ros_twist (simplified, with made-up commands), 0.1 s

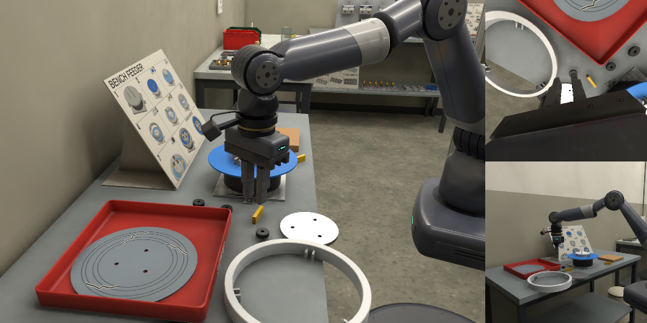R 455 417 121, -1 0 -100, 94 -34 -1, 22. Camera 216 1001 479, 37 -83 -42, -91 -42 1

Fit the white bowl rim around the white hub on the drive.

twist: {linear: {x: -0.045, y: 0.096, z: -0.175}, angular: {x: -0.01, y: -0.04, z: -0.32}}
gripper: {position: 0.022}
